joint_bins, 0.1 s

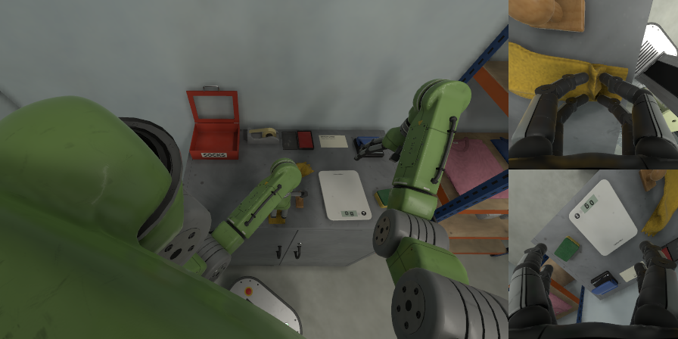R joints -16 63 -21 77 104 166 30, 635 -41 244, 0 0 -100, 0 100 0, 126, tips 18 -74 147, 18 74 147, -18 74 147, -18 -74 147. L joints -4 -29 52 75 41 -120 82, 404 175 25, 0 0 -100, -80 -59 0, 13, tips 19 15 146, 18 -14 146, -18 -14 146, -18 14 146. Torso joints 836. Base. Head 38 57. Camera 90 43 809, 43 33 -84, 61 -79 0

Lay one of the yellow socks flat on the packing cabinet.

128 128 128 128 128 128 128 255 128 128 128 128 128 128 128 128 128 128 128 128 128 128 128 128 128 128 128 39 128 127 128 128 128 128 128 129 128 128 126 128 128 128 128 128 128 128
